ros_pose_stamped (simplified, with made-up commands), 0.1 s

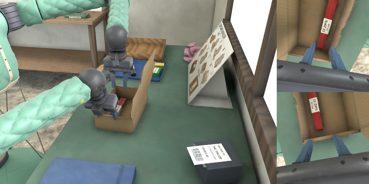R 733 -129 79, 1 45 -89, 100 -1 0, 54. L 725 45 114, 0 0 -100, -100 -1 0, 39. Base. Camera 1054 -878 650, -22 83 -51, 97 25 -1
right_pose: {position: {x: 0.7326, y: -0.1286, z: 0.0794}, orientation: {x: -0.690, y: -0.686, z: -0.165, w: 0.162}}
right_gripper: {position: 0.0542}
left_pose: {position: {x: 0.7248, y: 0.0450, z: 0.1136}, orientation: {x: -0.711, y: 0.704, z: -0.001, w: 0.001}}
left_gripper: {position: 0.0390}
base: {forward: 0.0000, left: 0.0000, turn_left: 0.000}

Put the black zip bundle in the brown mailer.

right_pose: {position: {x: 0.7324, y: -0.1268, z: 0.0701}, orientation: {x: -0.692, y: -0.686, z: -0.160, w: 0.158}}
left_pose: {position: {x: 0.7267, y: 0.1066, z: 0.1143}, orientation: {x: -0.721, y: 0.693, z: -0.002, w: 0.000}}
left_gripper: {position: 0.0420}
